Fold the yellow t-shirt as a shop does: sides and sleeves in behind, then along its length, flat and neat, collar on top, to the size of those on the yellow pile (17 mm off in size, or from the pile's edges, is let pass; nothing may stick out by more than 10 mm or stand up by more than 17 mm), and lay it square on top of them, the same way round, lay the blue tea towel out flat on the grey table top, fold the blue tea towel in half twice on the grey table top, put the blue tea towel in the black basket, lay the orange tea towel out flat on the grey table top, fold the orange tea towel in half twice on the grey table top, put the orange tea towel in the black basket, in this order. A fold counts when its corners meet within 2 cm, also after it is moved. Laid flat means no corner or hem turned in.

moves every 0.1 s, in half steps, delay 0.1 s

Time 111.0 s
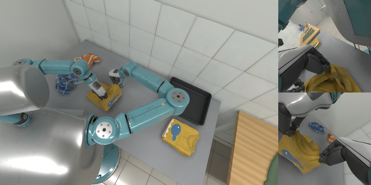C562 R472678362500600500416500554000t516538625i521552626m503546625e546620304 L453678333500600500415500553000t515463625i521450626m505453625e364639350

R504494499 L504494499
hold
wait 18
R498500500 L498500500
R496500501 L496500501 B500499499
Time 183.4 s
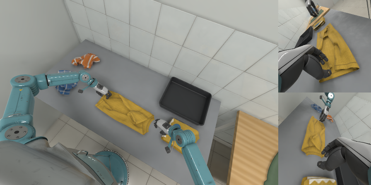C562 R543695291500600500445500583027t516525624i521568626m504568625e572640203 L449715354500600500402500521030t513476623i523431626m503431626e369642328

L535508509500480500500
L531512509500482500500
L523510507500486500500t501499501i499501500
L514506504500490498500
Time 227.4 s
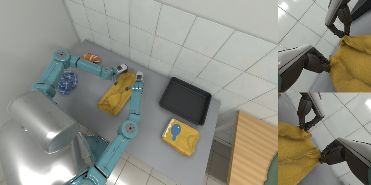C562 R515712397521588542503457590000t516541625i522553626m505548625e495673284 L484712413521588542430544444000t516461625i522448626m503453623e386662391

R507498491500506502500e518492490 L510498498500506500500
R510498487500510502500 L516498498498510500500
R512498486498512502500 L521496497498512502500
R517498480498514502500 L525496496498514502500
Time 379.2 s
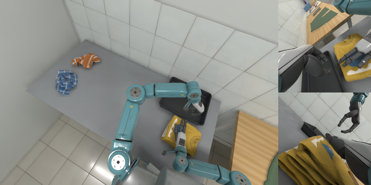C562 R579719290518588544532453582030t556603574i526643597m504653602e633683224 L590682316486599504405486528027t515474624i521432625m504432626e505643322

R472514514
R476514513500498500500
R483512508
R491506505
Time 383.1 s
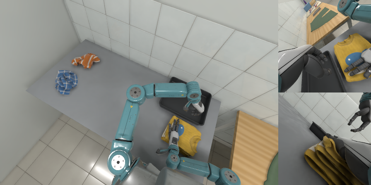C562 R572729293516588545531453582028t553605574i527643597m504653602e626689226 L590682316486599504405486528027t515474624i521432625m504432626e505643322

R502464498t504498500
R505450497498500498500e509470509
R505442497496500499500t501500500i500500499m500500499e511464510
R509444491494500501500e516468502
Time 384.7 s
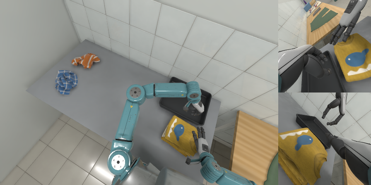C562 R598698270505599512537487592029t556604574i527643597m505653602e649670208 L590682316486599504405486528027t515474624i521432625m504432626e505643322

R546468487476500509500
R546468489476498509500
R544468490476498509500
R537472493481500507500
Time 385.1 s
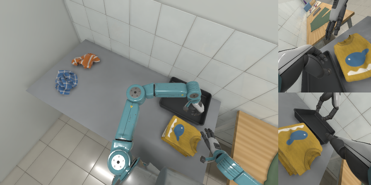C562 R608691267498600495536505593029t556604574i527643597m505653602e653664201 L590682316486599504405486528027t515474624i521432625m504432626e505643322

R531478496485500506500
R523484497489500504500e503482492
R514490500493500503500
R506496501
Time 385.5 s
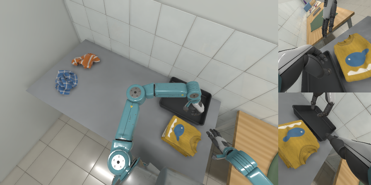C562 R614687266494599485535516592029t556604574i527643597m504653602e654660199 L590682316486599504405486528027t515474624i521432625m504432626e505643322

R502500500498500500500
hold
R500500500
hold
L496502497
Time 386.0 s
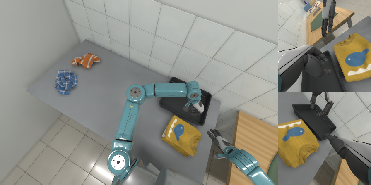C562 R614687266494598483535518592029t556604574i527643597m505653602e654659199 L590682316486599504405486528027t515474624i521432625m504432626e505643322

L493508495500502498500
L483516491499506496500
L476526486497510495500
L470534481497512495500
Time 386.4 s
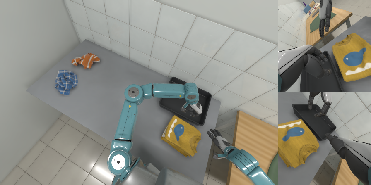C562 R614687266494598483535518592029t556604574i527643597m505653602e654659199 L588685315488599504406488530027t515474624i521432625m504432626e502645322

L470538481499514494500
L472540482499514494500
L474542482497514493500
L476544482497512493500
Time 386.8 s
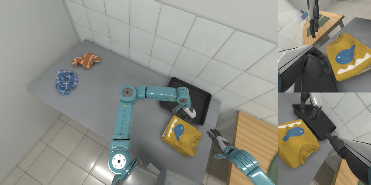C562 R614687266494598483535518592029t556604574i527643597m505653602e654659199 L582693311493600503409492540027t515474624i521432625m504432626e495650324

L478546483497510493500
L480548485497508493500
L482548487497508493500
L485540490497506495500
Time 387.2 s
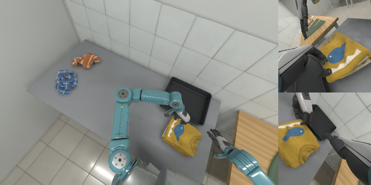C562 R614687266494598483535518592029t556604574i527643597m505653602e654659199 L578703307498600502411498546027t515474624i521432625m504432626e488656324

L491530493496504497500
L497516495
hold
hold
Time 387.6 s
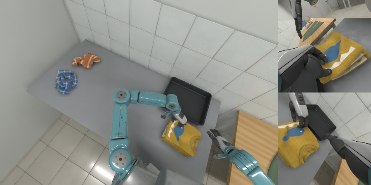C562 R614687266494598483535518592029t556604574i527643597m505653602e654659199 L576708306500600500413500549027t515474624i521432625m504432626e485661324

L500504500
L500506500
L500508500
L500508500
L500508500
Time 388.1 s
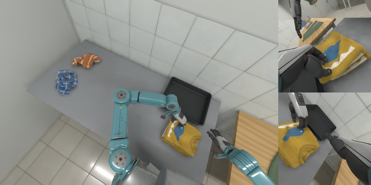C562 R614687266494598483535518592029t556604574i527643597m505653602e654659199 L576709306500600500413500549027t515474624i521432625m504432626e485661324

L500508500
L500508500
L500508500
L500506500
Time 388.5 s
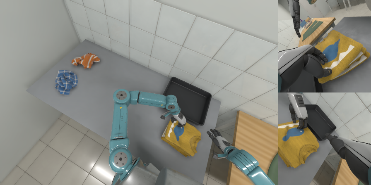C562 R614687266494598483535518592029t556604574i527643597m505653602e654659199 L576711306500600500413500549027t515474624i521432625m504432625e485662324

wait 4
Lm500499500
Lt500501500
hold
L498502498
L497502495
L497502493
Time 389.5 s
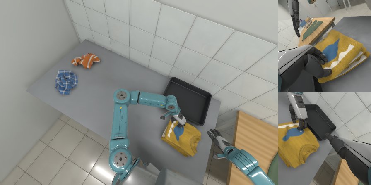C562 R614687266494598483535518592029t556604574i527643597m505653602e654659199 L576711306500600500413500549027t515474624i521432625m504432625e485662324

L497502493
L497500495
Lt501500501
hold
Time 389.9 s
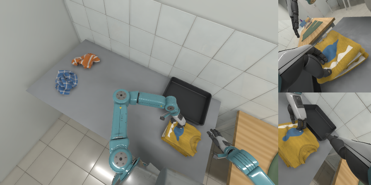C562 R614687266494598483535518592029t556604574i527643597m505653602e654659199 L575711305500600500413500549027t514474624i521432625m504432625e485662324

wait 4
Lt502501499
hold
hold
L500496498
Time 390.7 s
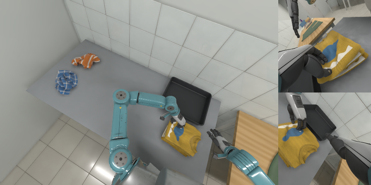C562 R614687266494598483535518592029t556604574i527643597m505653602e654659199 L575711305500600500413500549027t516474624i521432625m504432625e485662324

L500486498
L498470498t500498500i500502500m500501500
L498454500t500493499i500505499m500503499
L493444505t500488497i500508498m500504498
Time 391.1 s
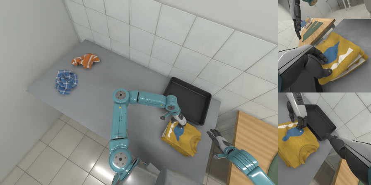C562 R614687266494598483535518592029t556604574i527643597m505653602e654659199 L575707304500600500413500549026t516474624i521433625m504432625e484661324

L484442512t499501500i500498500m500499500
L470444522500498500500t499505501m500498501
L461446531
L454454536
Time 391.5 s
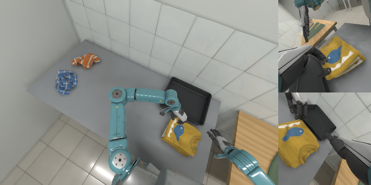C562 R614687266494598483535518592029t556604574i527643597m505653602e654659199 L571695308500600500412500548024t515472624i521433625m504433625e481656324

L452462535500498500500e457482492
L452470535500496500500
L453476533500496502500
L451480533500496502500
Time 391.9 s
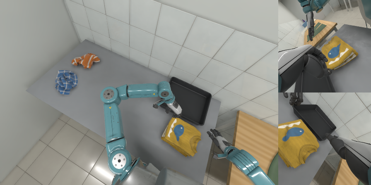C562 R614687266494598483535518592029t556604574i527643597m505653602e654659199 L560687315501600500411500546027t515474624i521432625m504432625e472653322

L450482535500496500500
L446484537500496500500
L446488537500494500500
L450492535
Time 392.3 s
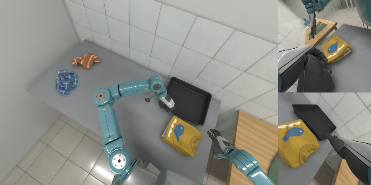C562 R614687266494598483535518592029t556604574i527643597m505653602e654659199 L549683323500600500410500544027t515474624i521432625m504432625e463652320

L455496530500496502500
L468498522
L482500512
L493500505
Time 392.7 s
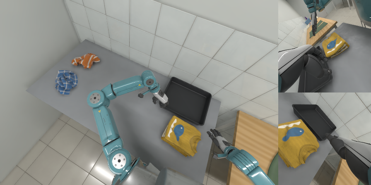C562 R614687266494598483535518592029t556604574i527643597m505653602e654659199 L541682328500600500409500542027t515474624i521432625m504432625e457653317

L498500502
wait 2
L502500498
L509498495501500496500
L520494491498504490500
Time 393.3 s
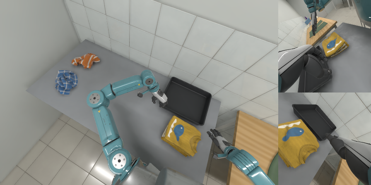C562 R614687266494598483535518592029t556604574i527643597m505653602e654659199 L541682328500600500409500541027t515474624i521432625m504432625e456653317

L534488487496506483500
L547484481495506477500e513496506
L560478475492508471500e513496506
L571468468491508464500e521502509
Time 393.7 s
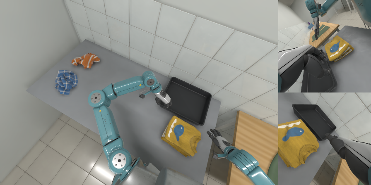C562 R614687266494598483535518592029t556604574i527643597m505653602e654659199 L548680325511599497411511544027t515474624i521432625m504432625e458653318

L580460465488506460500e523502509
L584454464486504456500e523502509
L588444466485500451500e527504510
L589438471483496449500e529508510
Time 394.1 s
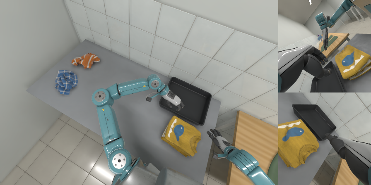C562 R614687266494598483535518592029t556604574i527643597m505653602e654659199 L565672318538592488421539546027t515474624i521432625m504432625e463653319

L588432477479490448500e533508511
L587432487477482452500e535510511
L583436500474476456500e537510510
L577442515474468460500e539510510
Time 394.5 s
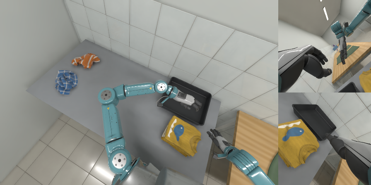C562 R614687266494598483535518592029t556604574i527643597m505653602e654659199 L586657313569570481438571533027t515474624i521432625m504432625e470654322

L570454531472460468500e539512508
L564470548471454478500
L553484562471450488500e540510506
L542504573472446498500e536510505
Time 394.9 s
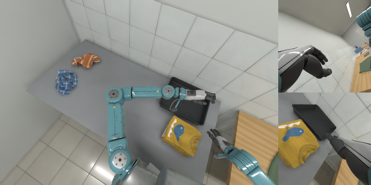C562 R614687266494598483535518592029t556604574i527643597m505653602e654659199 L600647318586550488450587506027t515474624i521432625m504432625e478656324

L530524581472442510500e536506503
L516540581473442520500e536504501
L501556577474446528500e532500501
L488570569474452539500e524498502
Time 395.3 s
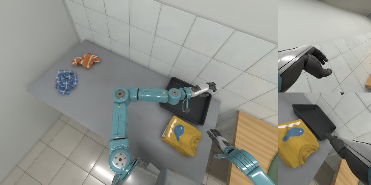C562 R614687266494598483535518592029t556604574i527643597m505653602e654659199 L609650336583554515454581465027t515474624i521432625m504432625e486657324

L474576555473458545500e522494501
L462574537475464549500e522492499
L454568522474472551500e518488499
L450562509474480551500e518488499
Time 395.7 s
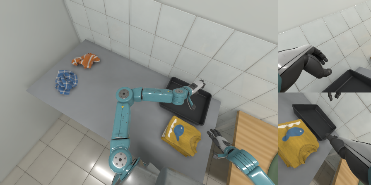C562 R614687266494598483535518592029t556604574i527643597m505653602e654659199 L603667349555580524448556436027t515474624i521432625m504432625e491656325

L448554496477486549500e514488500
L449542488477492545500e512488500
L454532481478496539500e510490499
L460522480481500532500
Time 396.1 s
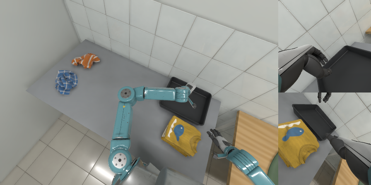C562 R614687266494598483535518592029t556604574i527643597m505653602e654659199 L590679348521597513441523422027t515474624i521432625m504432625e494654324

L468516483484502526500
L477510489489502519500
L487506492494500511500
L495502495
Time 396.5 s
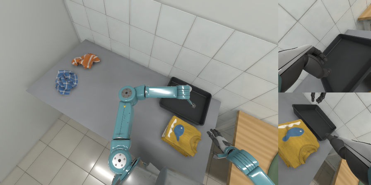C562 R614687266494598483535518592029t556604574i527643597m505653602e654659199 L583683344503600502438503421027t515474624i521432625m504432625e495652324

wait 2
L500500500
Rt507495503i499497504m500499502
Rt521475515i498489512m500490509
Rt519445534i496474522m500477518
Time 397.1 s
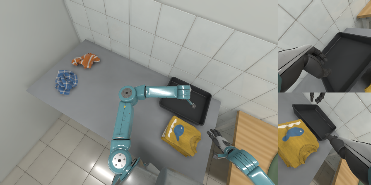C562 R614687266494598483535518592029t557604575i527643597m505653602e654659199 L582683343500600500438500421027t515474624i521432625m504432625e495652324

Rt492419545i495472521m500466518
Rt447408536m500466513
Rt445436520i498484508m500475507
Rt458463503
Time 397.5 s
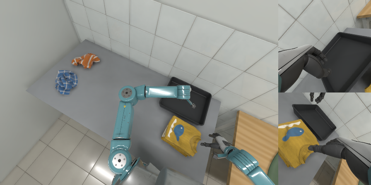C562 R614687266494598483535518592075t559527621i522615620m505619622e654659199 L582683343500600500438500421027t515474624i521432625m504432625e495652324

Rt483484497
Rt492497499i500497502m499497501
R499500506502498500500t496507500i500493501m499492500
R498500514502494500500t498513500i500488501m500488500
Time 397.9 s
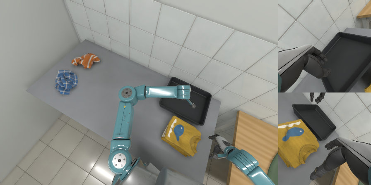C562 R614687266494598483535518592096t518491624i521606624m505607625e654659199 L582683343500600500438500421027t515474624i521432625m504432625e495652324

R494500527504486499500t499511500i500490500m500488500
R488500543506478499500t499510500i500493499m500488500
R486500551508474499500t499512500i500493499m500488500
R486502553510474499500t500513500i500489500m500488500
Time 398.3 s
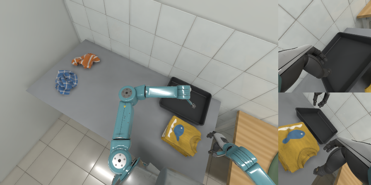C562 R613687271496599486526515595073t515504625i521592626m504593625e653660202 L582683343500600500438500421027t515474624i521432625m504432625e495652324

R488502553510474499500t500511500i500489500m500488500
R488502553508474499500t500510500i500488500m500488500
R486500555508472499500t500509500i500488500m500488500
R486500553510472499500t500508500i500488500m500495500
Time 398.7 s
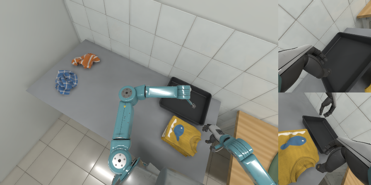C562 R610687283499600491507509599046t515518625i521580626m504578625e650662208 L582683343500600500438500421027t515474624i521432625m504432625e495652324

R488500551510474499500t500503500i500494500m500495500
R489500549510476501500m500499500
R490500539508480501500t501510497i500493498m500494498
R494502525504488499500t500501500i500499500m500499500
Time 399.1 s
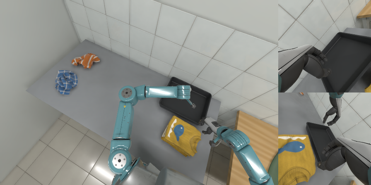C562 R607687295500600498487502599031t515524625i521570626m504570625e647663213 L582683343500600500438500421027t515474624i521432625m504432625e495652324

R496502514502494498500t501509498i500494499m500497499
Rt500497501i500502501m500500501
hold
hold
